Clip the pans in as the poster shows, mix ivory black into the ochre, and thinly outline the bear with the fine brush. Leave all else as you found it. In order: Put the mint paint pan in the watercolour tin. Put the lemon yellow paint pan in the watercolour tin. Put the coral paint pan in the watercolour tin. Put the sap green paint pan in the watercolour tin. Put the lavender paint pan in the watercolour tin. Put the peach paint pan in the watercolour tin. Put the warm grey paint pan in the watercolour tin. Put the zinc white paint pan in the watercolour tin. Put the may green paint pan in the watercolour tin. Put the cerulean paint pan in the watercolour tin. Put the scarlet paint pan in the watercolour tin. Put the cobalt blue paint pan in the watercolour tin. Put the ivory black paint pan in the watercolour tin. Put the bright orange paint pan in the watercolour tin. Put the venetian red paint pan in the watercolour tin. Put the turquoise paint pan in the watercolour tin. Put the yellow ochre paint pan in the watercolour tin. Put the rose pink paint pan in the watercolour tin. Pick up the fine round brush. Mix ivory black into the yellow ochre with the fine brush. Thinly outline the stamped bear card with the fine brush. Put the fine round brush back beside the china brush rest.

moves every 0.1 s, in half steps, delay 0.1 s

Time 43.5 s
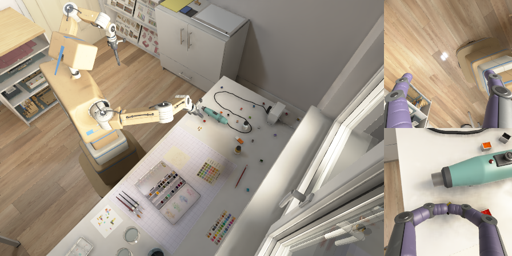C557 R523849509542585532561500421000t500492629i500506630e472760443 L377803598500600500531500405126t500575646i500426647e325726606

R466500507
R472496505
R484490502t500499501i500501500
R494486500t500496501i500505500
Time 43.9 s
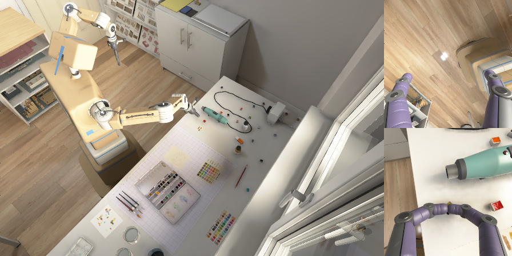C557 R518849510542585532561500421000t500492629i500506630e472759443 L377803598500600500531500405126t500575646i500426647e325726606

R499486498t500495500i500507500
R499488498t500494500i500508500
R497488499
R497488499t500495500i500506500
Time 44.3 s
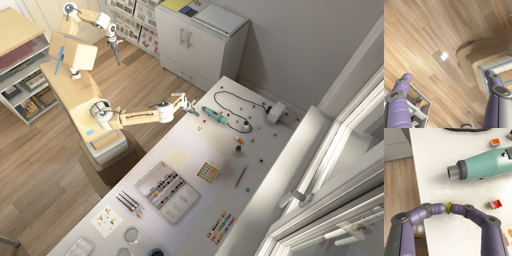C557 R518847511542585532561500421008t500487630i500512631e472758443 L377803598500600500531500405126t500575646i500426647e325726606

R499490498t500496500
R500492500i500503500
hold
hold
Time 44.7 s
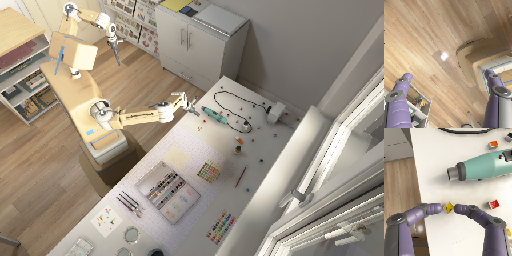C557 R518845510542585532561500421019t500482630i500517631e472757442 L377803598500600500531500405126t500575646i500426647e325726606

hold
hold
hold
R498496501
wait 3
R497492499499510503500i500501500
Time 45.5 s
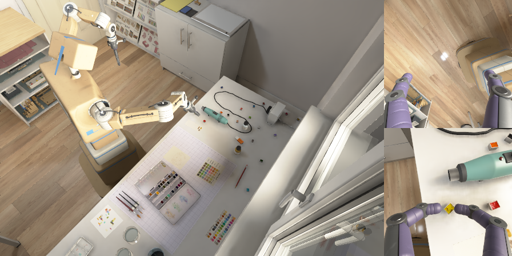C557 R518845511542585532561500421019t500482630i500518631e472757443 L377803598500600500531500405126t500575646i500426647e325726606

R497488499499522507500t500499500
R498486501497528510500
R497490499497532510500t500499500i500501500
R497492499497534508500
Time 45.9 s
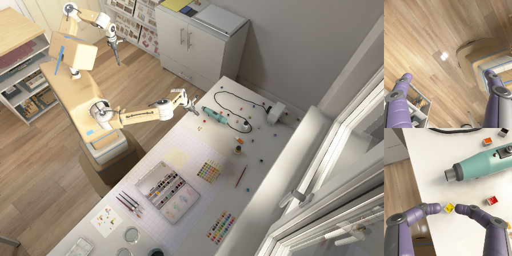C557 R518844511542587526551502414021t500481630i500518631e471757446 L377803598500600500531500405126t500575646i500426647e325726606

R499494496496534506500t500499500i500501500
R499496498498534505500
R499500496498536505500t500499500i500501500
R499502496498536505500
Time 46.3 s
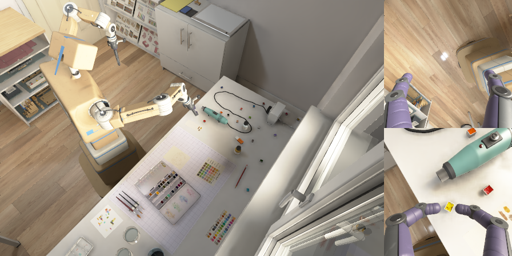C557 R518843510542589515528502404023t500480630i500519631e469757454 L377803598500600500531500405126t500575646i500426647e325726606

R499502496497534503500t500499500i500501500
R499502498496534501500
R499504498496534501500
R497506497497530499500
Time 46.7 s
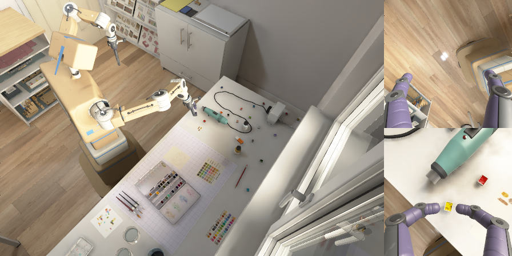C557 R518844510542591501501501400025t500479630i500520631e465761466 L377803598500600500531500405126t500575646i500426647e325726606

R497504497497524499500
R497502497
R497498497499504498500
hold
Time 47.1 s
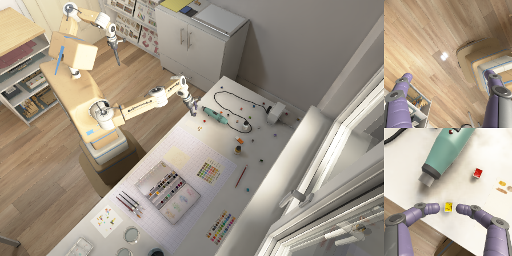C557 R518845510541591494487500401025t500479630i500520631e462763471 L377803598500600500531500405126t500575646i500426647e325726606

hold
R499498496
hold
R499506496
R498518494
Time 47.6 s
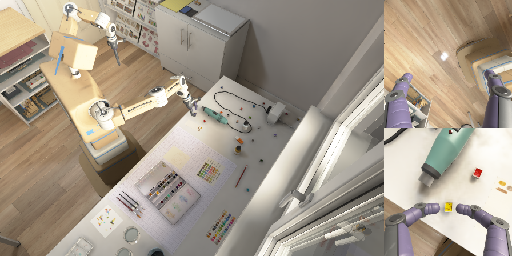C557 R518846510542591494487500401025t500479630i500520631e462763471 L377803598500600500531500405126t500575646i500426647e325726606

R497524493
R498522494
R499514496
hold
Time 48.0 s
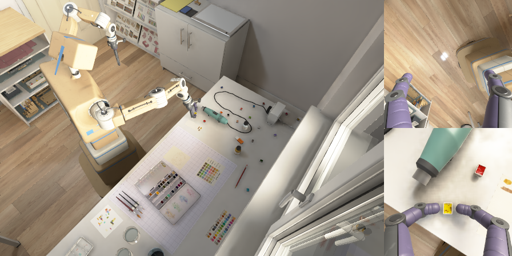C557 R518850509542591494487500401025t500479630i500520631e461766472 L377803598500600500531500405126t500575646i500426647e325726606

hold
Rt500505500i500495500
hold
Ri500495500
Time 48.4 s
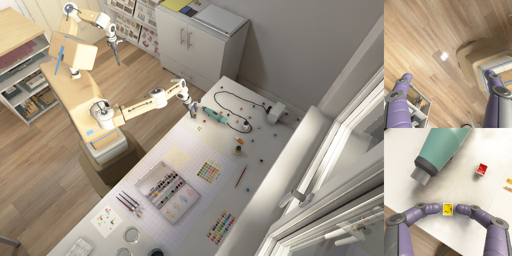C557 R518851509542591494487500401018t500483630i500517630e461767472 L377803598500600500531500405126t500575646i500426647e325726606

Rt500503500i500495500
Ri500495500
Rt500503500i500495500
Rt500499499i500499499
hold
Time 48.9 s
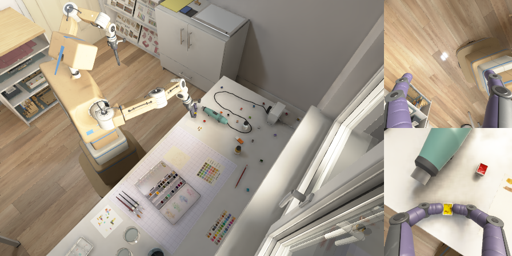C557 R518851509542591494487500401012t500485630i500514631e461767472 L377803598500600500531500405126t500575646i500426647e325726606

hold
Rt500501500i500498500
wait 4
R498498494
hold
